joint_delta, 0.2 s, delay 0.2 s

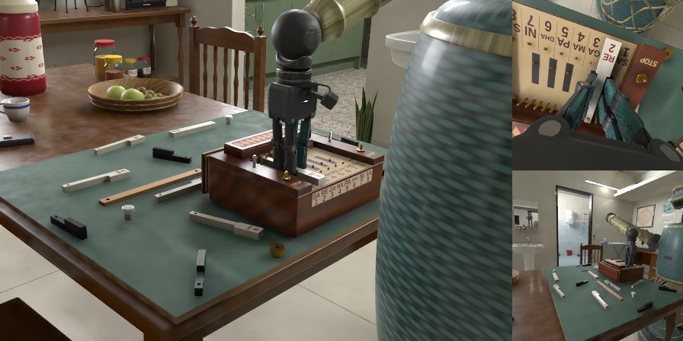R joints 128 43 57 135 106 69 -99, 503 -119 125, 0 -1 -100, 0 100 -1, 17. Torso joints 506. Base. Camera -169 682 508, 64 -68 -36, -72 -70 3

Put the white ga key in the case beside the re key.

R533486525456567529522517 B500500500
